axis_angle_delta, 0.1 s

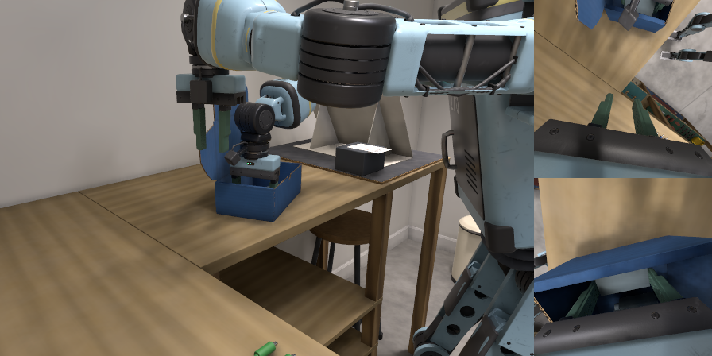R 525 30 18, 1 0 -100, 99 -10 1, 81. L 543 238 209, 1 1 -100, -100 9 -1, 34. Base. Camera 274 882 359, 24 -92 -30, -97 -25 0

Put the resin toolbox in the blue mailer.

right gripper: 9.2
left position: 0.0 0.0 0.0; rotation: 0.00 0.00 -1.00 0.5; gripper: 4.4
base: 0.0 0.0 0.0
